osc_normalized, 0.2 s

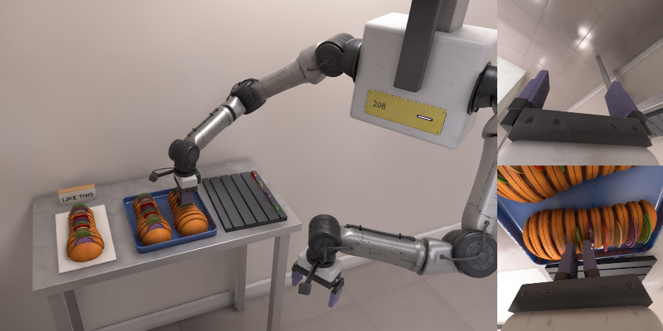R 362 -547 79, 0 1 -100, -48 -88 -1, 13. L 450 -3 106, 0 0 -100, 0 -100 0, 94. Camera 1164 311 917, -68 -51 -52, -62 78 4

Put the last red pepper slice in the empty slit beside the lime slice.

[-0.079, 0.007, 0.036, -0.006, 0.001, -0.133, 0.73, 0.000, 0.000, 0.000, 0.000, 0.000, 0.000, -1.00]
